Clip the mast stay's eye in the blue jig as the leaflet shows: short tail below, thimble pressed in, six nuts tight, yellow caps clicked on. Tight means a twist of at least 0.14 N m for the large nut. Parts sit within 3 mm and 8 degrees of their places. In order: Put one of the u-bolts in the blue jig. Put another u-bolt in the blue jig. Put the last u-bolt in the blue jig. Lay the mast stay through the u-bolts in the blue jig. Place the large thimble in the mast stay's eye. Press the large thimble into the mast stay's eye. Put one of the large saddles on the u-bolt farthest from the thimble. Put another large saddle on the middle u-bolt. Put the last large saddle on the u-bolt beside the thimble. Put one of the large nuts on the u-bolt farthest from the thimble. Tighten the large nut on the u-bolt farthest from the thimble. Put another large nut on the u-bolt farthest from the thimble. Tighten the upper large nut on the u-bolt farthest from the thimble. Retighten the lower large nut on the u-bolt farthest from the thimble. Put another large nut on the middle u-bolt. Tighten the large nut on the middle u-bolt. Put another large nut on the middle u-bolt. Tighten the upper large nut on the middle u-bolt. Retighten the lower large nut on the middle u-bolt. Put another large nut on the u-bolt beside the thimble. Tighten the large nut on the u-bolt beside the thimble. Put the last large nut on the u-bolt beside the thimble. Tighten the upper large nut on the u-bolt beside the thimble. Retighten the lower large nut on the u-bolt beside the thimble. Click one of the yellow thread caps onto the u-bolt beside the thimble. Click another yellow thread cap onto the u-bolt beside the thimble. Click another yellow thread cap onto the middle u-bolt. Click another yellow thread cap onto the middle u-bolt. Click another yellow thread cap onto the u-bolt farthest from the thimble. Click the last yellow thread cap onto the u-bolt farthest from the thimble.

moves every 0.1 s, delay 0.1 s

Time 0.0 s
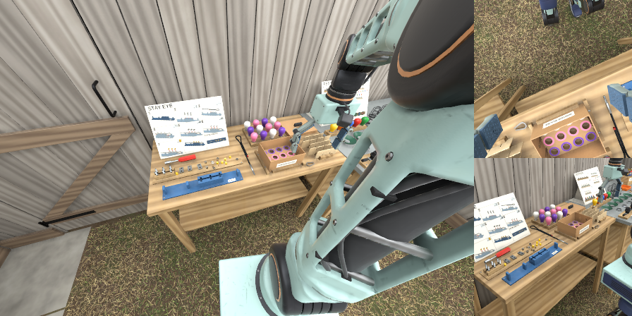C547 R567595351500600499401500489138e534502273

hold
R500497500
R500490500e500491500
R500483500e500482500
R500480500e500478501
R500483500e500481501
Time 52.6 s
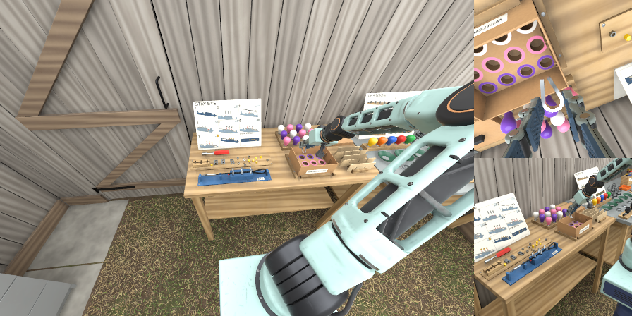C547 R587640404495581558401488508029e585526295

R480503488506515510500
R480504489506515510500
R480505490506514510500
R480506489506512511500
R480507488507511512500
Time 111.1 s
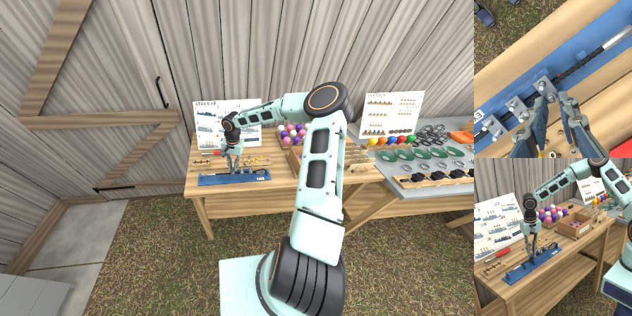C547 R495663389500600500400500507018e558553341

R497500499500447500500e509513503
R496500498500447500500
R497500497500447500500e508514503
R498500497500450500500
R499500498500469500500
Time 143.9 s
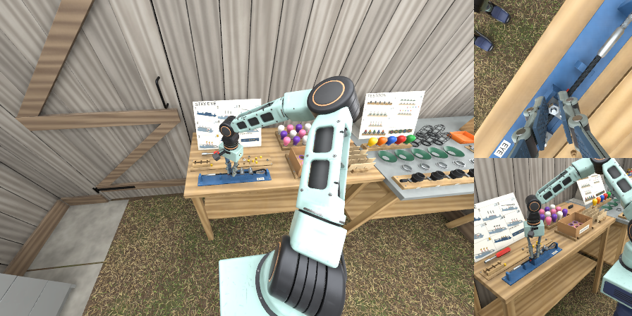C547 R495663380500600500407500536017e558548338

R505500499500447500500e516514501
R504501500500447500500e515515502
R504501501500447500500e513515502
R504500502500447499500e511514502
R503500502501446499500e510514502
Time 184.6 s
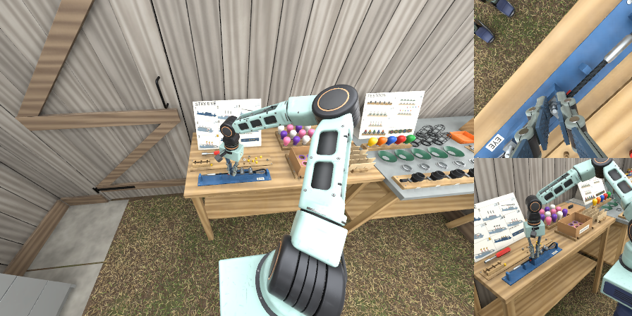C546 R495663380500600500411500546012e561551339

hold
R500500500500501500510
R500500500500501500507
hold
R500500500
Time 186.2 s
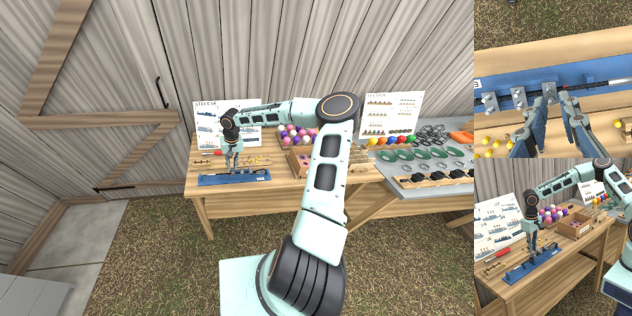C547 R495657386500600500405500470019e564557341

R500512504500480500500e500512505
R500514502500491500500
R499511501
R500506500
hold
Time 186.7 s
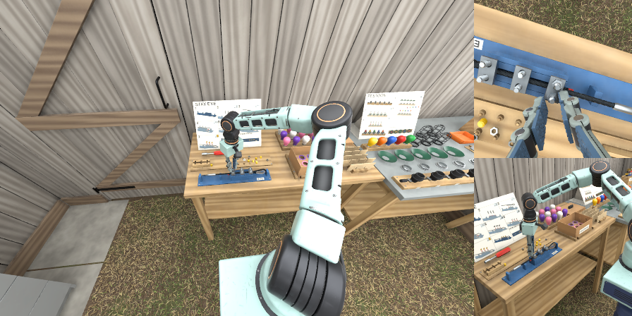C547 R494663388500600499421499438019e564564343

hold
R500500500
R500500500500500500481
hold
hold
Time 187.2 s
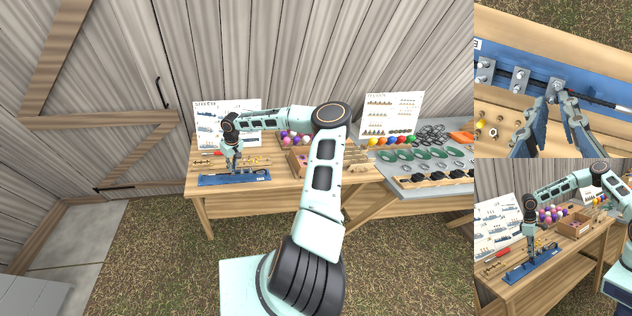C547 R494663388500600500421500439013e565563343

hold
hold
hold
R501500501500515500500
R501500501500529500500
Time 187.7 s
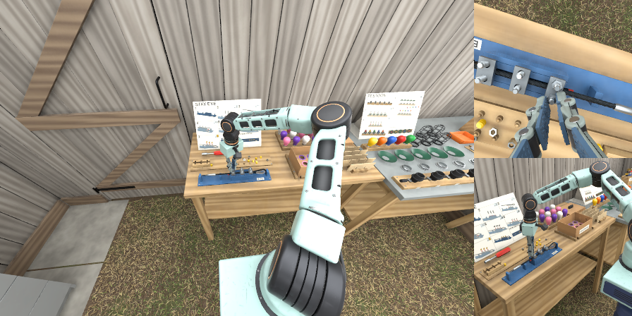C547 R495663388500600500416500446012e564563343

R501500501500534500500e497493498
R501500501500532500500
R501500500500519500500
R500500500500508500500
R500500500
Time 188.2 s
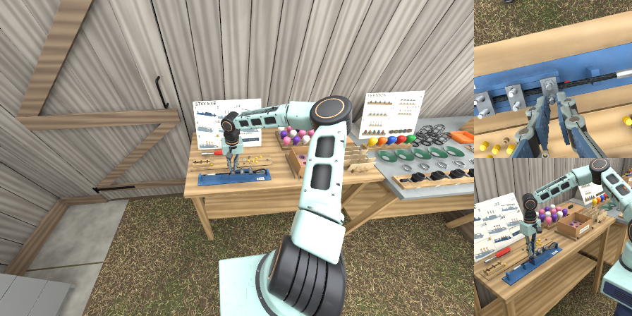C547 R495663388500600500401500486012e563559342

R500500500500500500500
R500500500500502500500
R501500500500514500500e501499499
R502500500500527500500
R502500500500534500500
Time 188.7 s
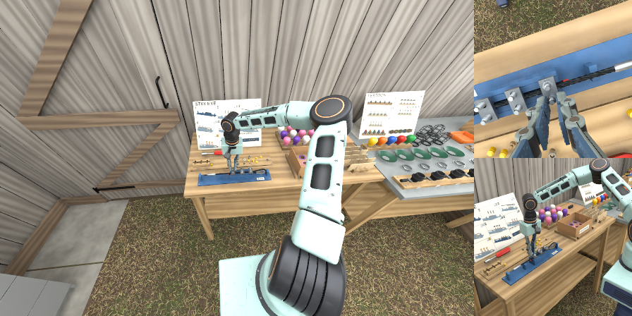C547 R495663388500600500400500501012e562559342

R502500500500533500500e497493498
R501500500500520500500
hold
hold
R499500501500480500510
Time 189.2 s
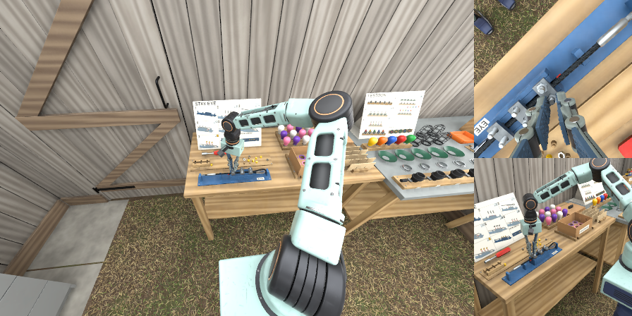C547 R496663388500600500407500538012e561556341

R498500501500461500506e506510502
R498500500500454500500
R498500499500453500500e505511503
R498500499500453500500
R498500499500456500482e505511502
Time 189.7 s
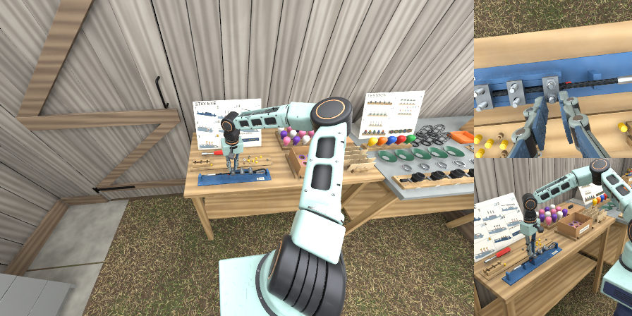C547 R495663388500600500406500466018e563560342

R498500499501473500500
R500500500
R500500500500499500500
hold
hold
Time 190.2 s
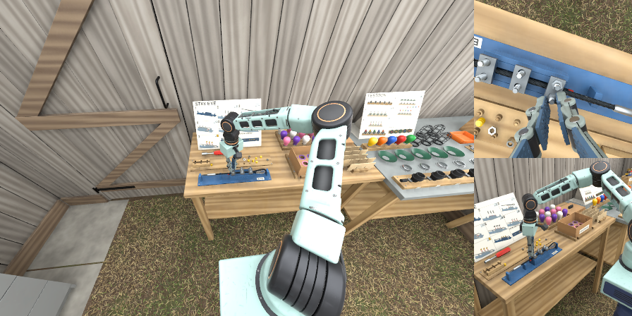C547 R494663388500600500422500437012e565563343

R501500501500515500500
R502500501500529500500e497494499
R502500501500535500500
R502500501500533500500e496493499
R501500500500521499500
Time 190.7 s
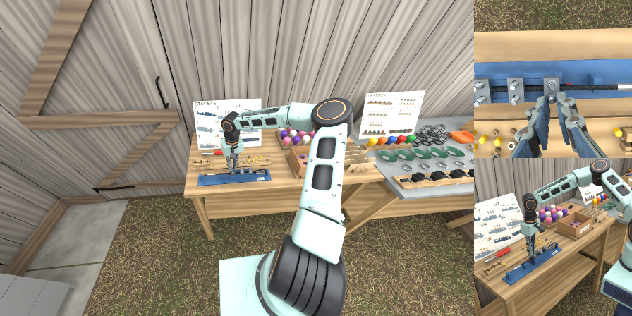C547 R495663388499600500402499479012e564560342

hold
R500500500
hold
R500500500500503500500
R501500500500515500500
R502500500500528500500e498495499
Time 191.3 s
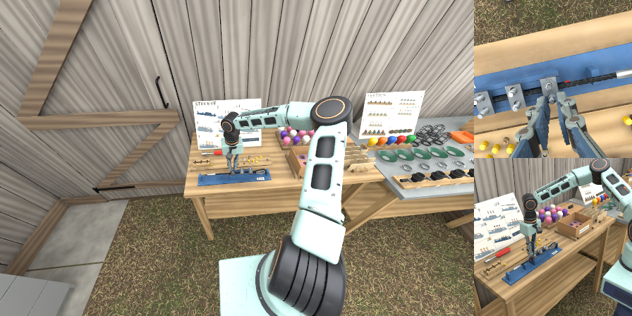C547 R495663388500600500401500489012e562559342

R502500500500533500500
R502500500500533500500
R501500500500521500500
hold
hold
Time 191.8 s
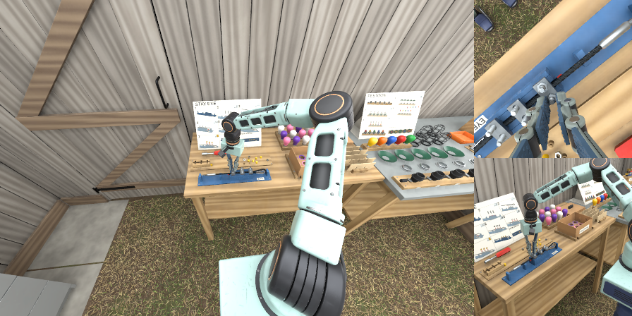C547 R496663388500600500406500535012e561556341

R499500500500481500510e504507502
R498500500500461500505
R498500501500454500500e505512503
R498500500500453499500
R498500499500454499500e505512502
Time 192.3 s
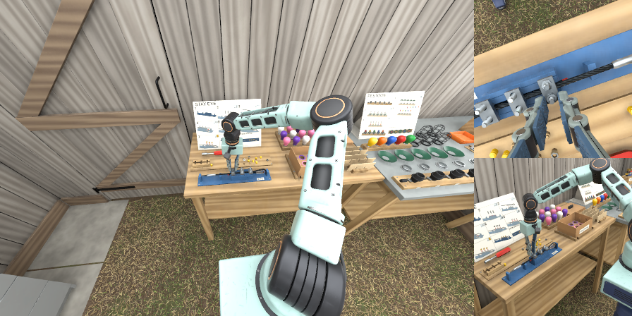C547 R495663388500600500401500490018e563560342

R497500498500456500482
R499500499500472500500
R500500500
hold
hold
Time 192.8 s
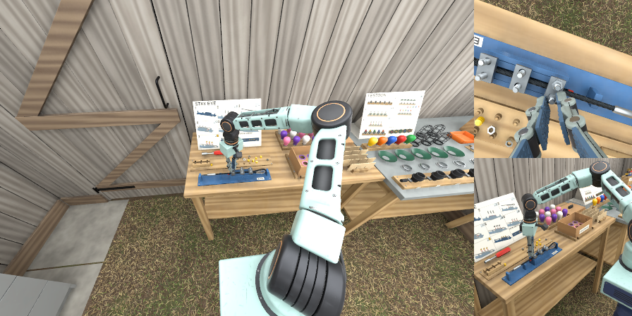C547 R494663388500600500423500436013e565563343

hold
R501500501500515500500
R502500501500529500500e498495499
R502500501500535500500
R502500501500533500500e498492498
R501500501500521500500
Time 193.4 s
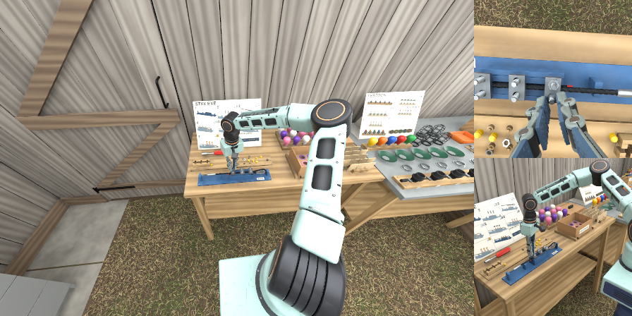C547 R495663388500600500404500471013e563560342

hold
hold
hold
R500500500500501500510
R500500500500501500506
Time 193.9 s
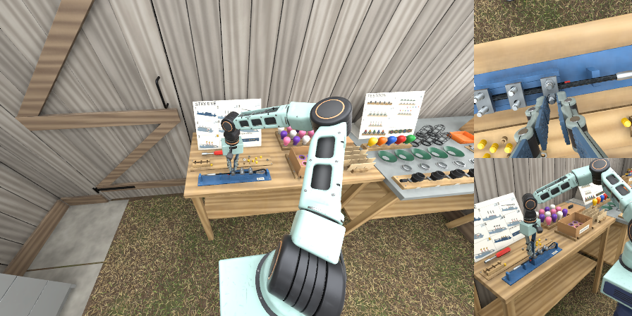C547 R495663388500600500402500483013e563560342

hold
hold
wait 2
R500492500
R500485498500497500500
R502486488500484500500e509495494
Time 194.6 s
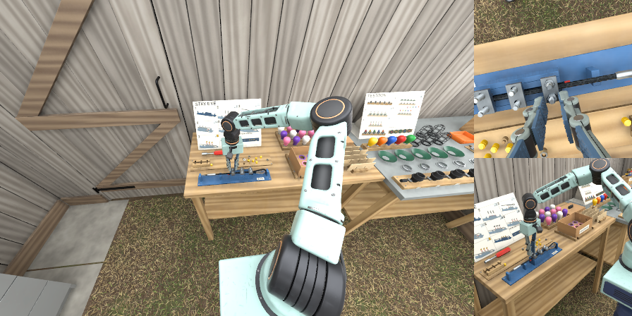C547 R495661388500600500402500483019e563558341

R504492479500471500500e516498492
R504503482500474500500e511501495
R502511489500483500500e505505500
R500513495500492500500e502506502
R500511498e500506503
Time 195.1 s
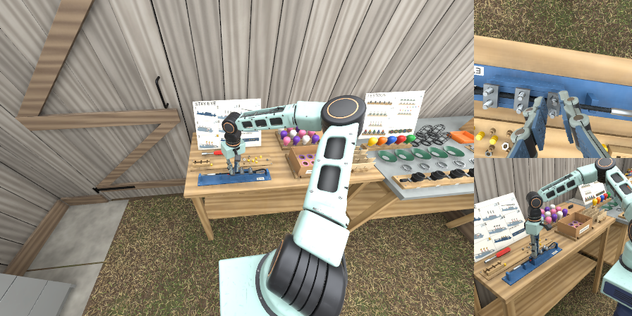C547 R496661381500600500415500448019e568559339

Re499504502
R500502500
hold
hold
R500500500500500500481
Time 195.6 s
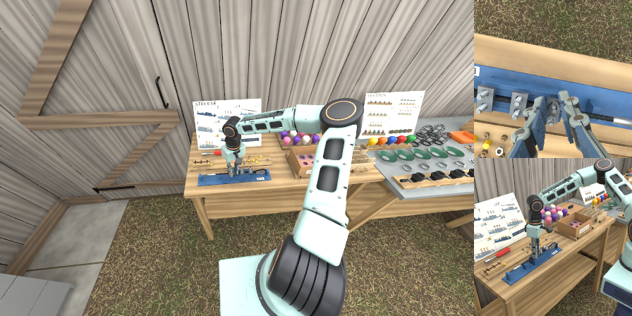C547 R496663380500600500415500447019e568560340

hold
hold
hold
hold
hold
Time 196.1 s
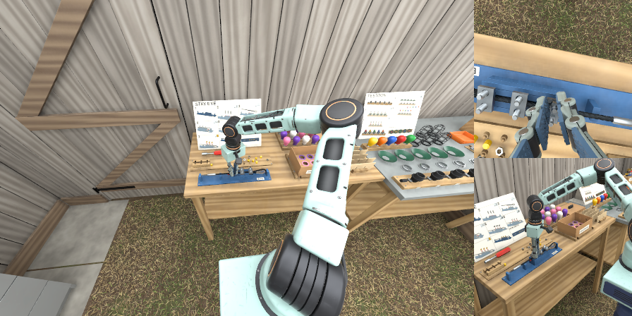C547 R496663380500600500415500447012e568560340

R499500500500515500500
R499500500500530500500e494494500
R498500500500535500500
R499500500500533500500
R499500500500520500500
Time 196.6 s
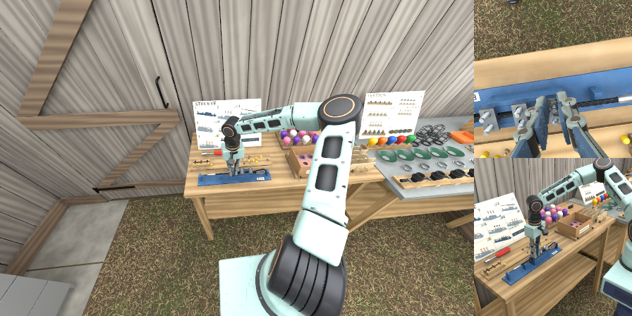C547 R496663380500600500400500490014e565556340

R500500500500507500500
hold
hold
R500500500500500500510
R500500500500500500505
hold
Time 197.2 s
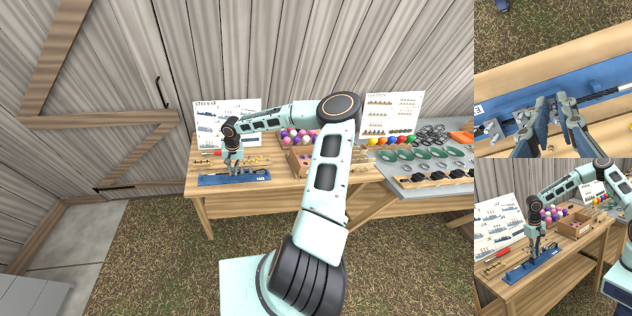C547 R496663380500600500400500497014e565556340

hold
hold
hold
R500492500e503499498
R500483501e504495496
R501480508
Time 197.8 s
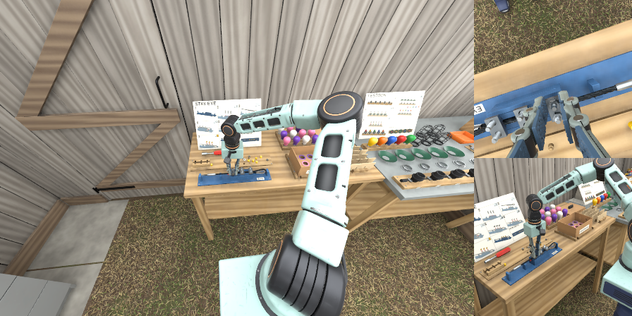C547 R496659380500600500400500497019e566555339

R503484518
R505496532500499500500
R506508542500498500500e491522514
R506514546500497500500e488528517
R507514547500497500500e485527516
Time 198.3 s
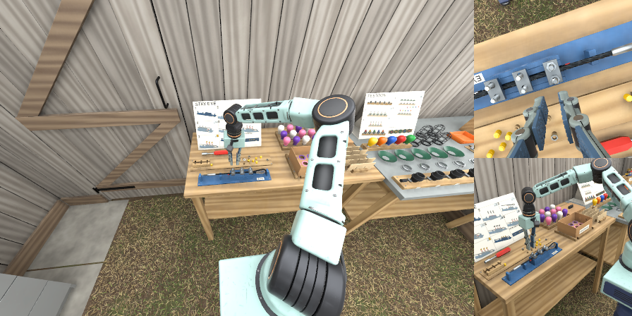C547 R498658396500600500400500494019e563558341

R507513547501498500500e482526515
R506514546501498500500e479526514
R505514537501498500500e481523511
R504514527e484518508
R502509515502499499500e491510504
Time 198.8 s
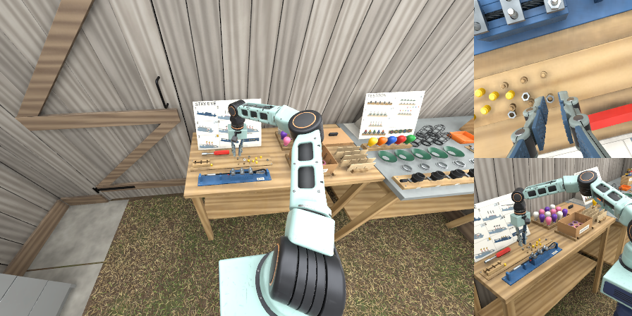C547 R501666419499600499400499490019e551575350

R500503505
hold
hold
R501506500
R501512500
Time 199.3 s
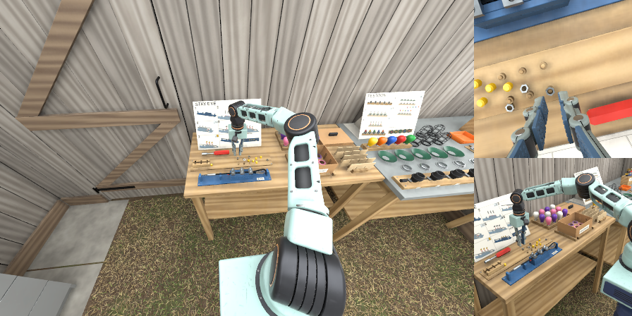C547 R502668421500600500401500489019e551576351

R501515500
R501514500
R500510500
R500506500
hold
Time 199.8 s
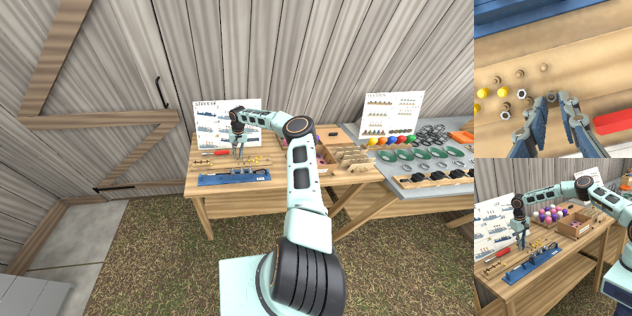C547 R502674421500600500401500490019e551579351

hold
R500500500500501500481
hold
hold
hold
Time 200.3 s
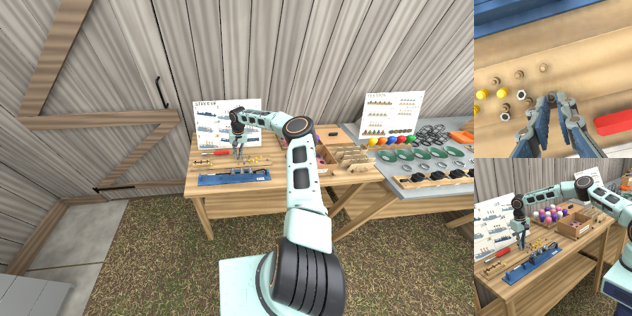C547 R502674421500600500400500490013e551579351

hold
hold
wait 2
R500491500
R500482498
R502477488e514484493
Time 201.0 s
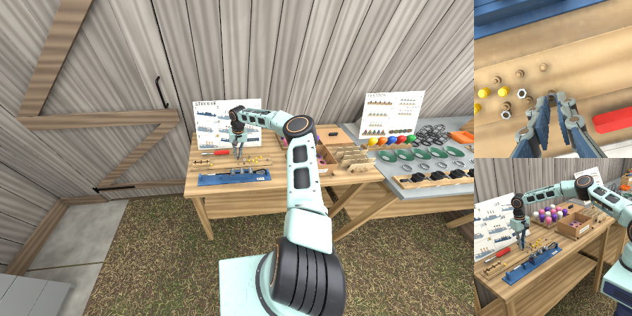C547 R502672421500600500400500490012e551579351

R504477476
R506478467
R506480462
R506482460e524475483
R506483461e523478482
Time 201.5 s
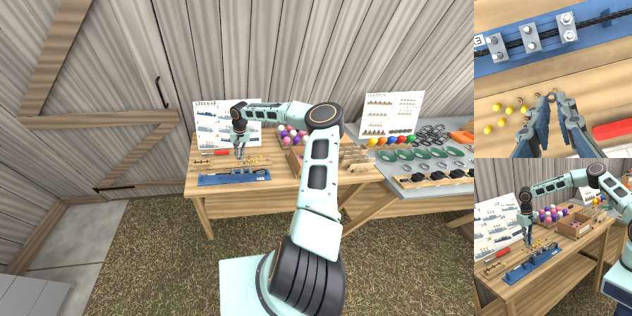C547 R505659403500600501400501490012e564562343

R505489468e517485486
R503497478e511492491
R501501490e504497497
hold
hold
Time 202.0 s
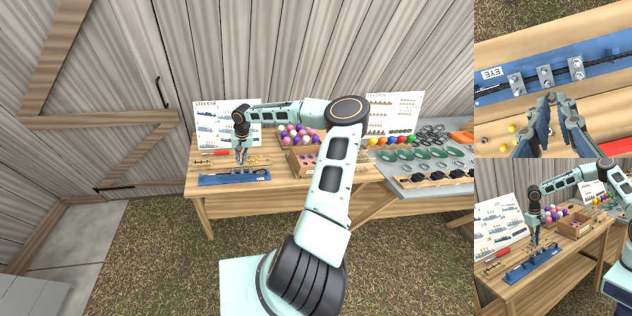C547 R506656393500600500400500490012e570558338

hold
R501501496500499500500
R502503492
R503506492
R502508495499500501500
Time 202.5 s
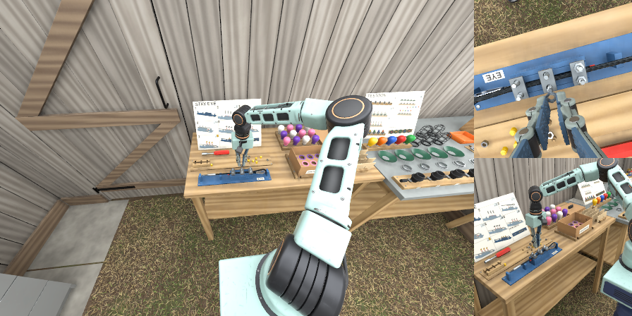C546 R507658390500600500401500490012e571557337

R500508498
R500506500
R500503500
hold
hold
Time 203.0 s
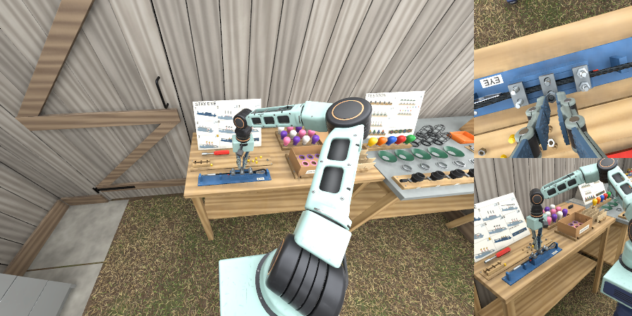C547 R507660390499600499401499490012e571558338

hold
R500501500500500500504
R500503500
R500504500
R500504500500503500500
R501502500501519499500e498498500
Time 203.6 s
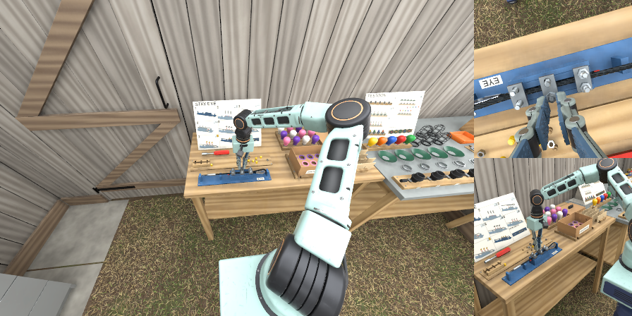C547 R507662390499600499400499490012e571559338

R502501500500536499500
R502501499500542500500
R502500499500544501500e495488497
R502500498501545501500
R502500498500541500500e494489497
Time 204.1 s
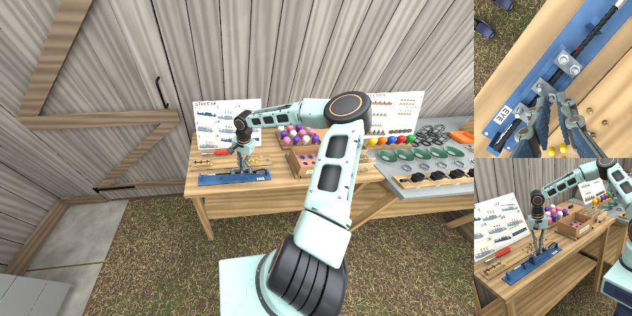C547 R508662389500600500422500563012e568553337

R501500499500525500500
R500500500500505500510
R499501501500479500505
R497501502500457500500e506513504
R497500502500448500500
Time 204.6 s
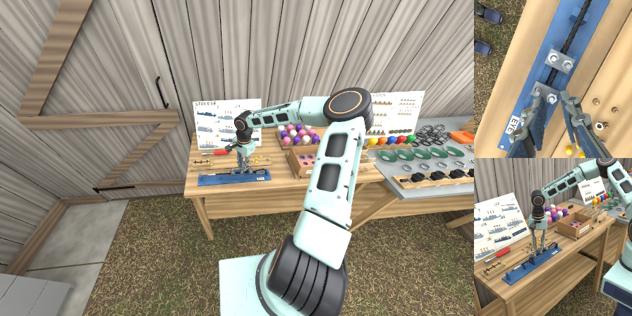C547 R508662389500600500416500554018e568554337

R498501501500447499500e507516504
R497501501500447499500
R496501500500447500500e506514503
R496501499500447500500e506514503
R497501498500446500500e506513502
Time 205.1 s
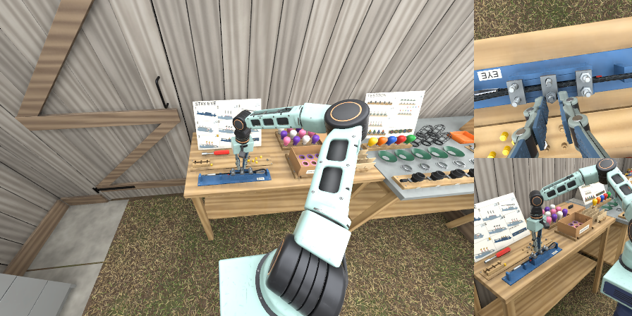C547 R506662390500600500409500458018e572562339

R497501498501447500500
R498501497501450499500e505510501
R499500498500469499500
R500500500500493500491
R500500502500521500500
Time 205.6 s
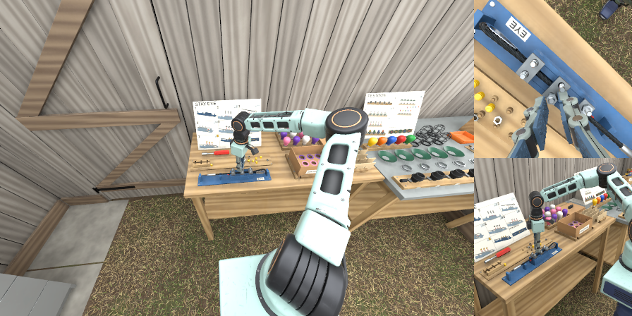C547 R505663389500600500454500411017e574566339

R502500502500543500500e496492499
R503500503500552501500
R503500502500553501500e496489498
R503500501500553500500
R503500501500553500500e495488498
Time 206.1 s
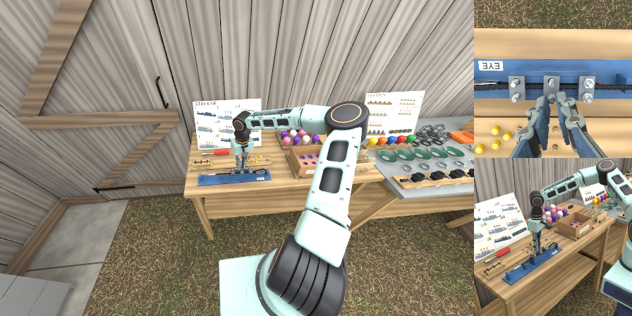C547 R507663390500600500404500473012e572561339

R504500500500553500500
R504500499500554501500e495487496
R503500498500554501500e494487496
R503500498500549500500
R501500499500531500500
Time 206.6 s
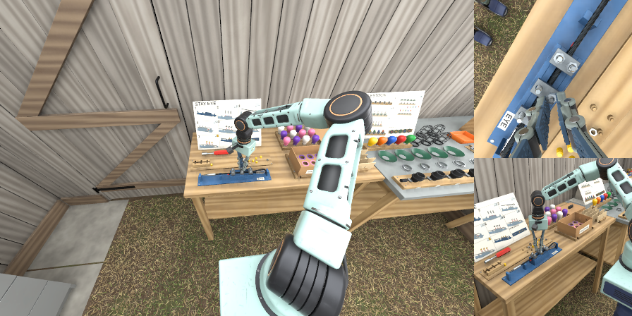C547 R509663389500600500432500573012e567552337

R500500500500511500500
hold
hold
R499499501500477500510e507509502
R497499502500455500506
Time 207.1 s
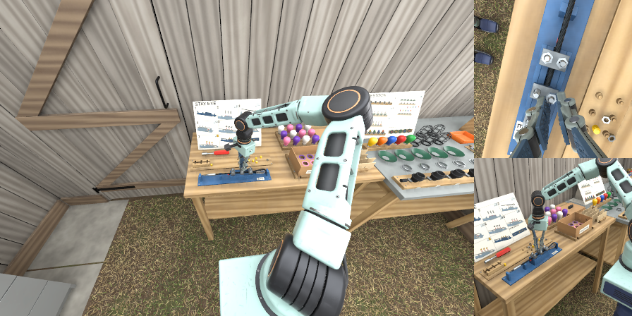C547 R509663389500600500429500570013e568553337

R497500502500447500500e508515503
R497501501500446500500
R497500501500447500500e507514503
R496499500501447500500
R496501499501447500500e506513502
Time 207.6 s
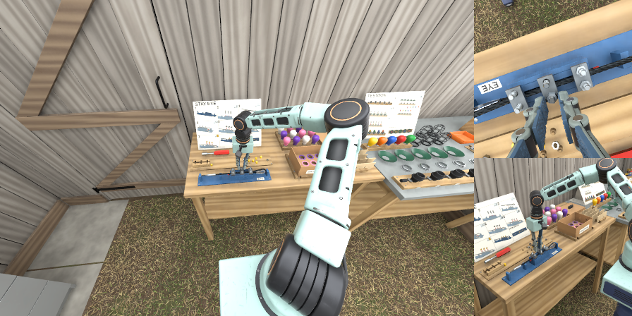C547 R507663390500600500403500477018e571560338

R497501498500447499500e505515503
R497500497500447499500
R498500497500449499500e504509501
R499500498500469500500
R500500500500493500491
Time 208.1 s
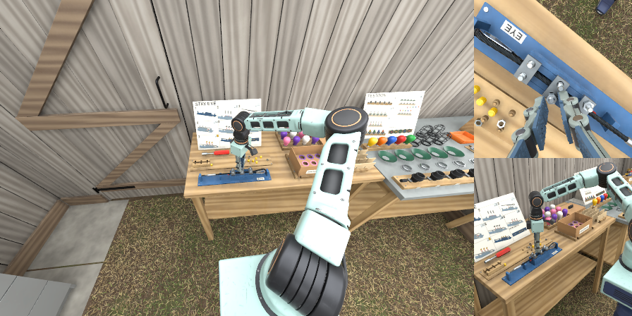C547 R505662389500600500455500411018e574566339

R500500501500521500500
R501500502500542500500e495492500
R503500503500552500500
R503500503500554501500e496490498
R504500502500554501495
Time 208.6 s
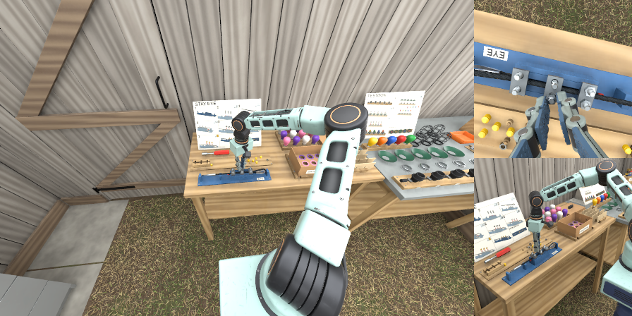C547 R506663390500600500407500463013e572561339

R504500501500554500500e496488497
R504500500500554500500e495488498
R503500499500553500504e494487497
R503500498500552500500
R503500498500550500500e493486496
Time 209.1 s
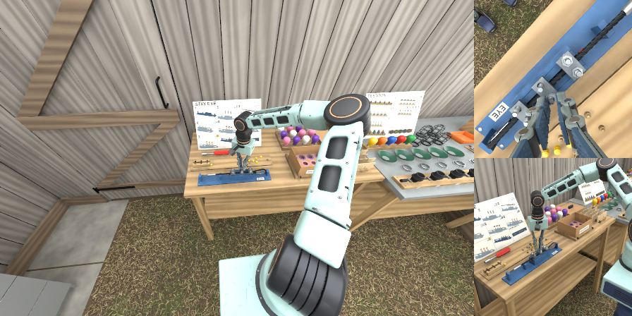C547 R508663389500600500419500559012e568554337

R502500499500532500500
R501500500500507500510
R499499501500479500505
R497499502500457500500e507512503
R497500502500448500500
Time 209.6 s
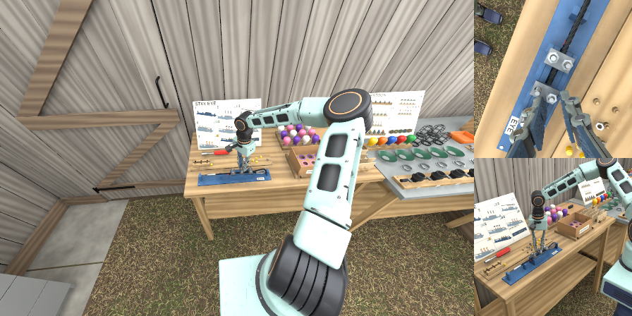C547 R508662390500600500416500555017e569555337

R497501501500447499500e507515504
R496500500500447499500
R496500500500447500500e505513503
R496500499500446500500e506513502
R497501498501447500500e505512502
